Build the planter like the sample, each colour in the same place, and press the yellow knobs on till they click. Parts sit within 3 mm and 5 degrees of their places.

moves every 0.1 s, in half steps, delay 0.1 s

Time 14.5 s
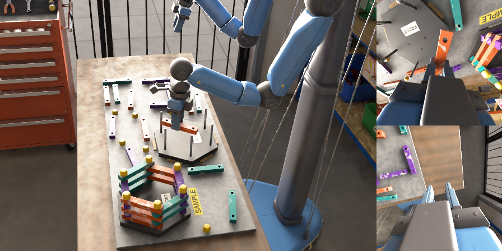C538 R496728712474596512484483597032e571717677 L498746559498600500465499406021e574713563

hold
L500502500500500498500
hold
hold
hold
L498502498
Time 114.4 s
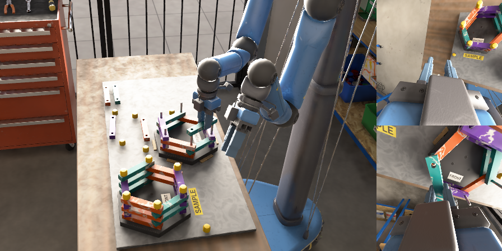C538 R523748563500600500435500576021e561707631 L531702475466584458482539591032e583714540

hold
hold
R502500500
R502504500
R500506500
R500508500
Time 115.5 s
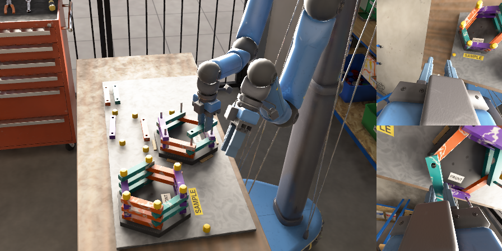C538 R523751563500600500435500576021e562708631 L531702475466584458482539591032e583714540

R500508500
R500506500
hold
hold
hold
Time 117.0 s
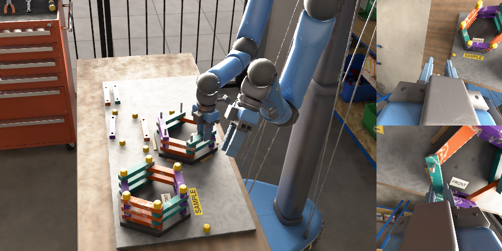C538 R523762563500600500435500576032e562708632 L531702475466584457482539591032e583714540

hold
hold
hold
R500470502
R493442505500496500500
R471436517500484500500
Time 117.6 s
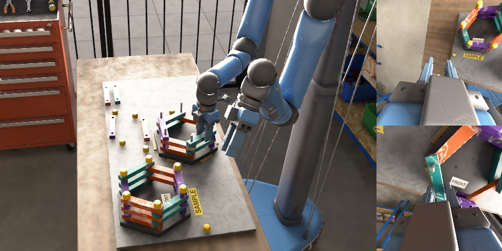C538 R523758563500600500435500576032e562708632 L531702475466584458482539591032e583714540

R445442533502472500500
R434452541500466500500
R431464542500462500500
R431476542502462500500
R431480542502464500500
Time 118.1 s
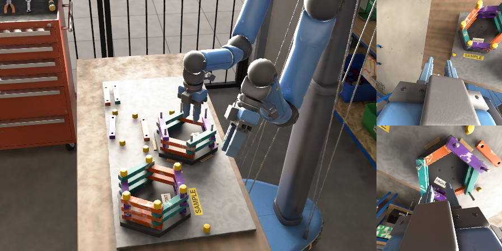C538 R507745573500600500416500554032e554706634 L531702475466584458482539591032e583714540

R432486540500464500500
R432492540500462500500
R431498542500462500500
R431504542500464500500
R431516542500464502500
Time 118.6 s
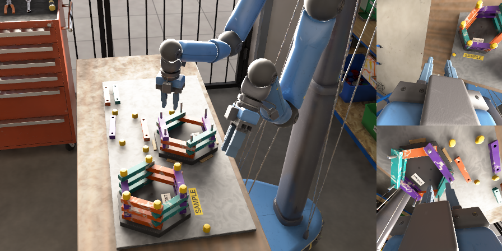C538 R488742584501600500402501521032e544703636 L531702475466584458482539591032e583714540

R434528541500464502500
R436546539500464500500
R439564536500466500500
R454580528500476502500
R470586519500484502500
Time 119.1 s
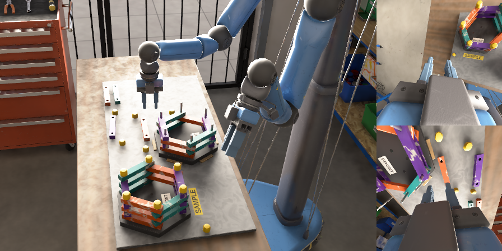C538 R470755595501600500401501488032e535699639 L531702475466584457482539591032e583714540

R486574510
R495552503500496502500
R500528500
hold
hold
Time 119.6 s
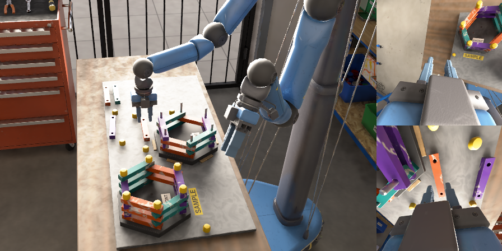C538 R467770597500600500402500482032e533697639 L531702475466584458482539591032e583714540

hold
R500514500
R500530500
R500536500
R500534500
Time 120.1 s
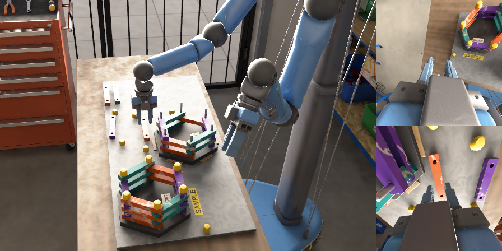C538 R467774597500600500402500482032e532695638 L531702475466584457482539591032e583714540

R500528500
R502522500
R500510500
R500502500
hold
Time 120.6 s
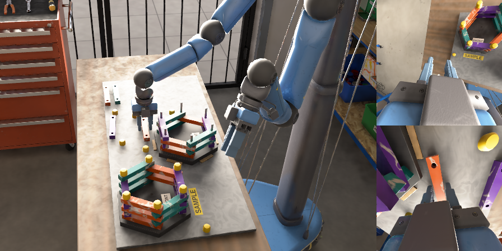C538 R467780597500600500402500482032e530693637 L531702475466584457482539591032e583714540

R502500500500500500468
hold
hold
hold
hold
hold
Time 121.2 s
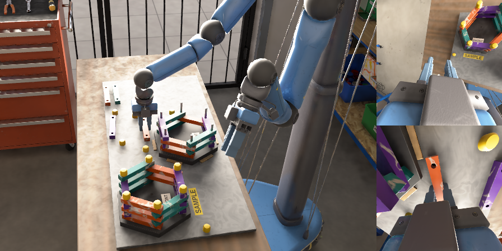C538 R467780597500600500402500482021e530693637 L531702475466584457482539591032e583714540

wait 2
R500474500
R500446500
R504422501500498500500
R510408502502494500500
R520404502502488498500
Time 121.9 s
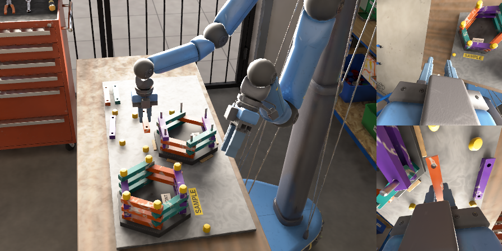C538 R468764597499600500402499480021e535699640 L531702475466584458482539591032e583714540

R528406501500482498500
R538416501500474500500
R549428501500468498500
R553444501500466498500
R552460503500466500500
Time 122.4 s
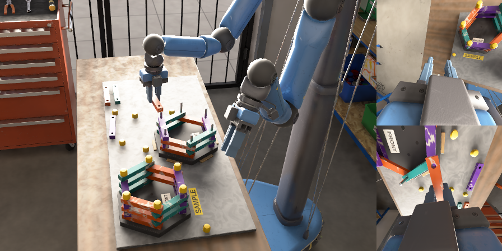C538 R479743597499600500410499456021e542704642 L531702475466584458482539591032e583714540

R548474503497466506500
R547482500494468511500
R546490502494470511500
R548494503494468509500
R550498503497466508500
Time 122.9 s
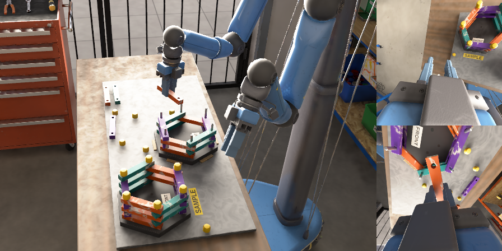C538 R492738598492599494428490431021e554711647 L531702475466584458482539591032e583714539

R550504503499466506500
R550510503501468504500
R550514503502468500500
R547518500502468498500
R542520502504472499500
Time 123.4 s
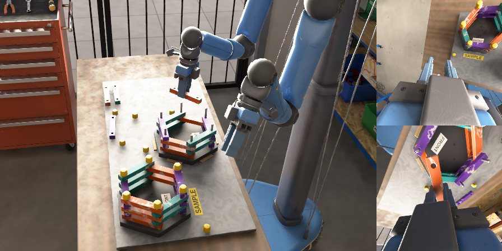C538 R506741599491599492454488412021e565716653 L531702475466584458482539591032e583714540

R534522502505478497500
R526522501505482495500
R514522499507490493500
R506520501507496493500
R500512500
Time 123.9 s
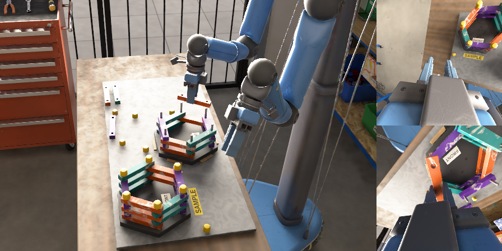C538 R512747599496600497467496406021e567717654 L531702475466584457482539590032e583714540

R500504500
hold
hold
hold
hold
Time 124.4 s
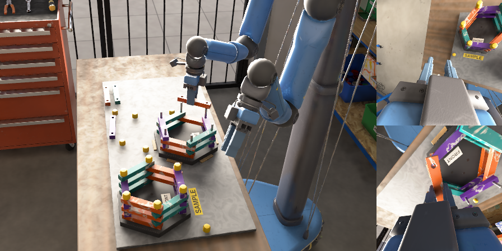C538 R512748599497600497466496406021e567717654 L531702475466584457482539590032e583714540

R500502500
R500504500502500498500
R500506500
R500508500503500496500
R500510500
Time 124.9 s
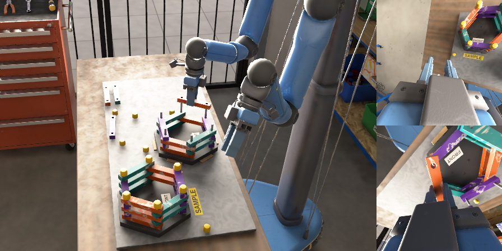C538 R512750599498600499466498406021e566716653 L531702475466584457482539591032e583714540

R500508500502500498500
R500508500502500498500
R500508500
R500508500
R500508500
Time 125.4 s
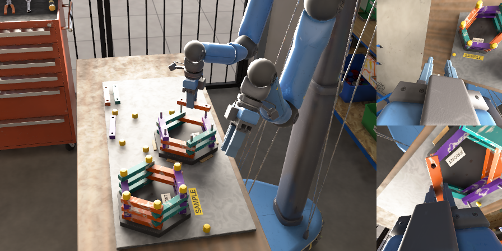C538 R512752599500600500466500406021e566716653 L531702475466584457482539591032e583714540

hold
hold
hold
R502516500
R500530500
R500532500
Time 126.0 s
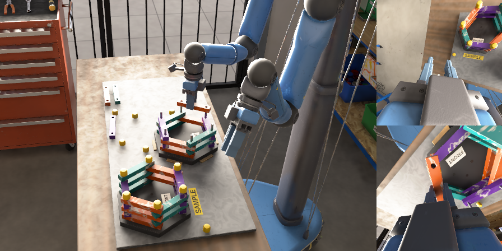C538 R512755599500600500466500406021e567717654 L531702475466584457482539591032e583714540

R500528500
R500522500
R500516500500500500511
R500508500
hold
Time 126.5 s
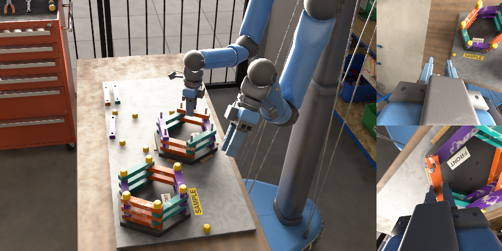C538 R512762599500600500466500406021e568717654 L531702475466584457482539590032e583714540

R500500500
hold
hold
R502472500
R497444504500502500500
R475430514495508505500
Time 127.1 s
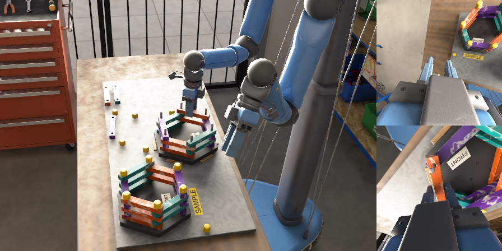C538 R512758599500600500466500406032e567717654 L531702475466584457482539591032e583714540

R452428528492516509500
R438434540490520512500
R429442544489524514500
R422450547492526513500
R420454549492526511496
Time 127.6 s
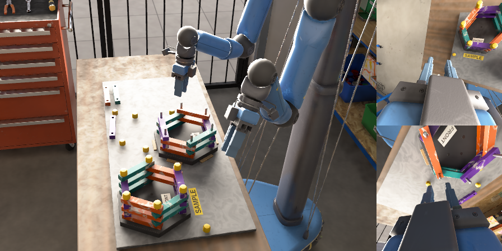C538 R496740608489599492451488414032e561715655 L531702475466584458482539591032e583714540

R418458548494526509500
R418460548495528507500
R418462550497528506500
R418462550497526504500
R418464550498526502500
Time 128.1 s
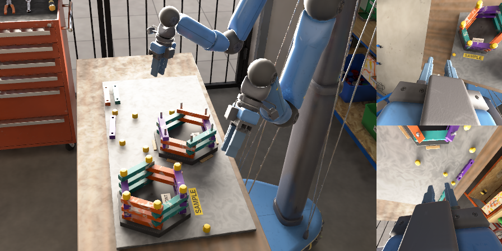C538 R473728622480598491431480430028e547710655 L531702475466584458482539591032e583714540

R417466552498528500500
R418468550501528496500
R418470550501528494500
R418470550500528490500
R420472549501526484500
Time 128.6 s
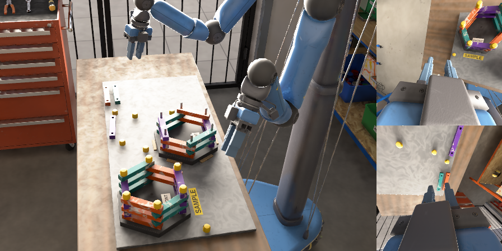C538 R450720636482598496414482451028e526697657 L531702475466584457482539591032e583714540

R429476542504522478500
R438480538505520474500
R434482541503522482500
R429482544503524494500
R440492538502522500500
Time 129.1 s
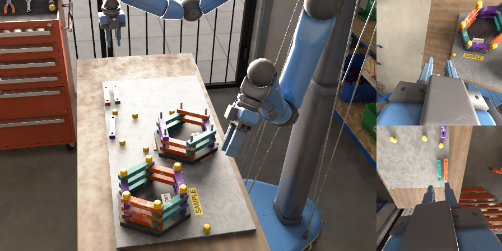C538 R430714648501600500404501472028e505672660 L531702475466584457482539591032e583714540

R457500527500516502500
R477504514
hold
hold
hold
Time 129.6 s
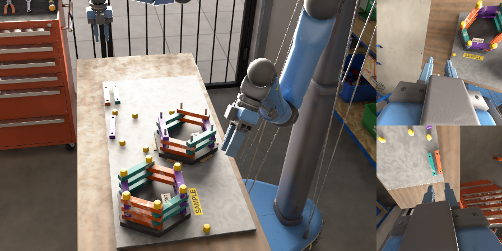C538 R422714653500600500402500481028e501663662 L531702475466584457482539590032e583714540

hold
hold
R502504500 L500504500
R502514500e500516500 L500514500e500514500
R500524500e500528500 L502524500e498528498
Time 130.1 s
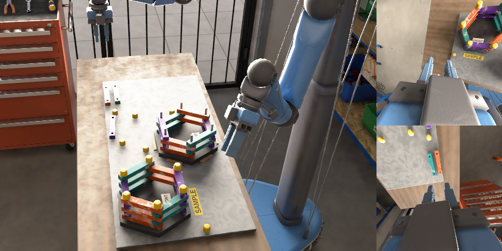C538 R422714653500600500402500481028e501665662 L531703475466584457482539590032e584715540

R500532500e500536500 L500532500e496536497
R498540500e500538500 L498540500e500540500
R500550500e500542500 L500550500e503544505
R500550500e500544500 L502550500e505544505
R502546500e500544500 L502546500e504542503
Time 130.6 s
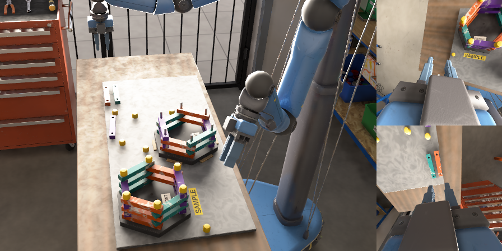C538 R422726653500600500402500481028e501676662 L531714475466584458482539591032e584727540

R502540500e500542500 L502542500e502540502
R502536500e500540500 L500536500e498538500
R500538500e500538500 L500538500e498538500
R500538500e500538500 L500538500e498540500
R500538500e500540500 L500538500e500540500
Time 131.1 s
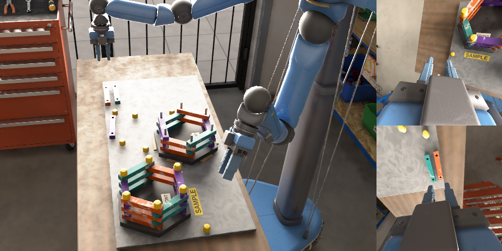C538 R422738653500600500402500481028e501687662 L531726475466584458482539591032e584738541

R500538500e500540500 L500536500e498540500
R502540500e500540500 L502540502e500540500
R502536500e500540500 L502538502e500540500
R500538500e500540500 L500538500e500540500
R500540500e500540500 L500538500e500540500
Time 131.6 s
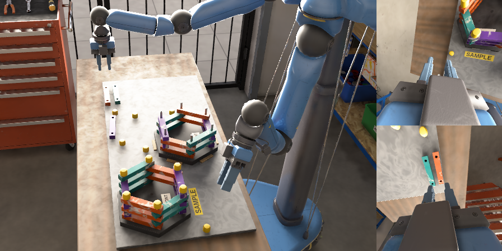C538 R422748653500600500402500481028e501699662 L531737475466584457482539590032e584749541

R500538500e500540500 L500540500e500540500
R500540500e500540500 L500540500e500540500
R500538500e500540500 L502538500e498540498
R500538500e500542500 L502538500e498540498
R500540500e500542500 L500540500e500542500
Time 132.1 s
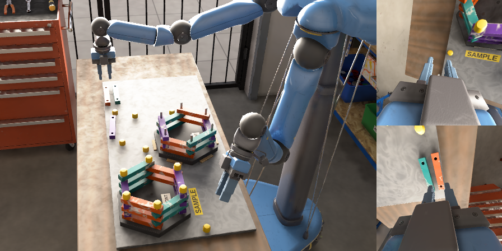C538 R422760653500600500402500481028e501710662 L531748475466584458482539591032e584760540

R500540500e500542500 L500540500e500540500
R502536500e500540500 L500536500e498540498
R502526500e500538500 L500526500e493534493
R500516500e500524500 L500516500e495522493
hold
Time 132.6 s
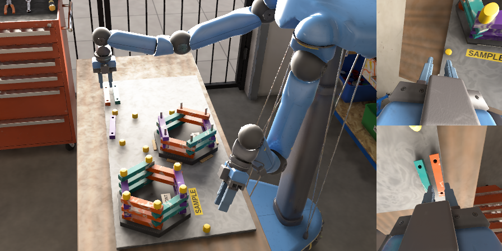C538 R422769653500600500402500481028e501720662 L531757475466584458482539591032e583770539

L502500500
hold
hold
hold
R500516500
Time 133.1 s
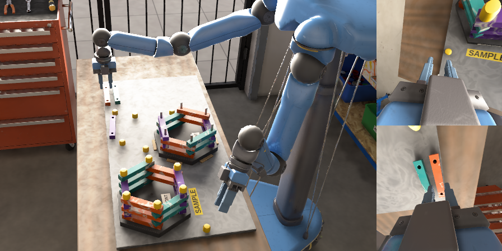C538 R422769653500600500402500481028e501720662 L531758475466584457482539590032e583770539

R500532500
R500538502
R500536502
R502532500
R502524500
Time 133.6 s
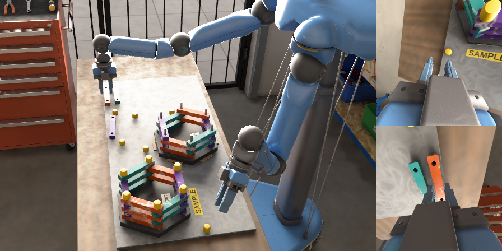C538 R422778653500600500402500481028e501721662 L531758475466584457482539591032e583770539

R500512500
hold
hold
R500498500500500500472
hold
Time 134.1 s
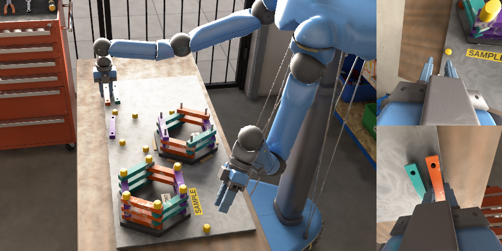C538 R422780653500600500402500481028e501721662 L531758475466584457482539591032e583770539

hold
hold
hold
hold
R502500500
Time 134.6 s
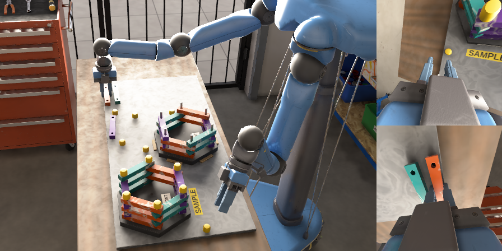C538 R422780653500600500402500481021e501721662 L531758475466584457482539591032e583770539

hold
hold
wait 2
R500496500 L500496500
R500486500e500486500 L500486500e500486500
R500472500e500470500 L500472500e502470500
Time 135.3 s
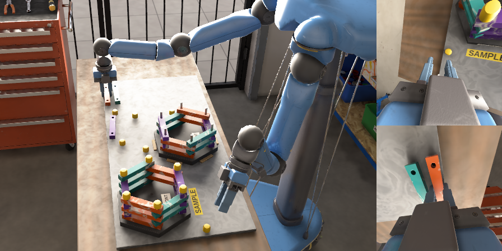C538 R422779653500600500402500481021e501720662 L531756475466584458482539591032e583769539

R500458500e500462500 L502458500e500460500
R502448500e500462500 L502450500e495456493
R502448500e500462500 L502450500e495458493
R500458500e500462500 L500458500e498460498
R500462500e500462500 L500462500e500462500
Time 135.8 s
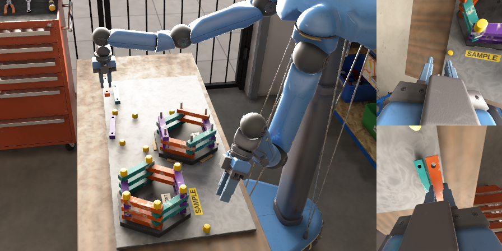C538 R422766653500600500402500481021e501709662 L531744475466584457482539590032e582757538

R500464500e500462500 L500466500e502462502
R500462500e500462500 L500462500e502462502
R500462500e500462500 L502462500e502462502
R500462500e500462500 L502462500e502462502
R502462500e500462500 L500462500e502462502
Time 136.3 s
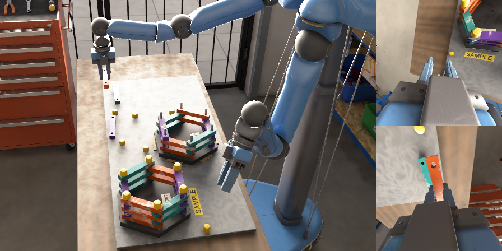C538 R422756653500600500402500481021e501698662 L531733475466584457482539590032e582747538

R500464500e500460500 L500464500e504460503
R500474500e500462500 L500474500e506466509
R500486500e500478500 L502488500e505482507
Le502496502
hold
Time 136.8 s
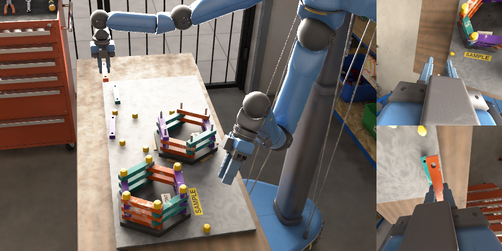C538 R422750653500600500402500481021e501691662 L532728475466584458482539591032e584740540

hold
hold
R515484482500496500500 L500498500
R531472463500488500500
R547472441500482500500
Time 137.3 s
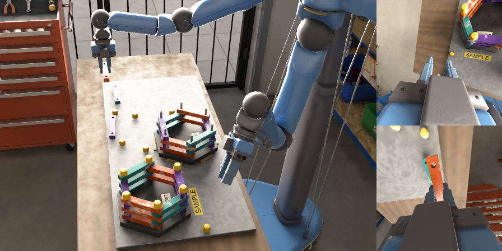C538 R425748649500600500403500477021e504696660 L531728475466584457482539590032e583740539

R558476427500478500500
R563484420500476500500
R565488420500476500500
R560490427496476509500
R555492433493478519500
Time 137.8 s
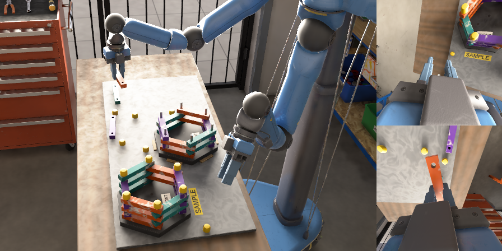C538 R442743628496600499411496456021e516712651 L531728474466584458482539591032e583740539

R558494429492478521500
R563494424494476519500
R563494420496474513500
R564496418496474509500
R564498418497476508500
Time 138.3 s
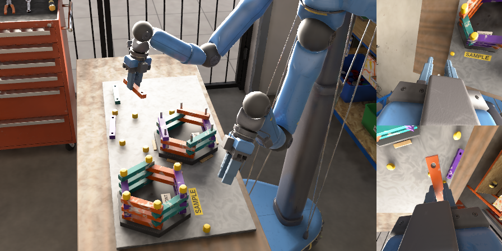C538 R459742607481598491425479437021e532724644 L531728475466584457482539590032e583740539

R563498420497476506500
R563498420497474504500
R566498418498474502500
R566500418500474500500
R564502418502474500500
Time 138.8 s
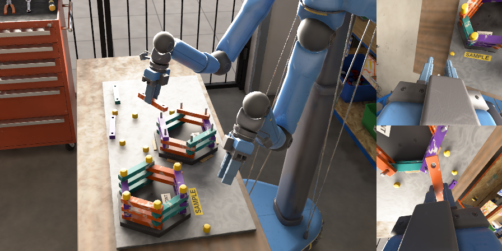C538 R477741584480597485444476421021e541727636 L531728475466584457482539590032e583740539

R564504418502474498500
R563504420503476496500
R561506424505476495500
R556508429507478493500
R542514447510484492500
